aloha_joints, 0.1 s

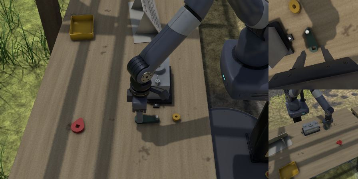R joints -32 54 76 0 49 33, 500 270 44, 1 0 -100, 1 100 0, 52. Torso joints 564. Base. Camera 471 964 958, 5 -66 -75, -100 -6 -1
[-0.553, 0.940, 1.334, -0.008, 0.862, 0.570, 0.48, 0.564, 0.000, 0.000, 0.000]

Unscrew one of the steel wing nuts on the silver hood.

[-0.545, 0.848, 1.352, -0.009, 0.937, 0.657, 0.48, 0.564, 0.000, 0.000, 0.000]
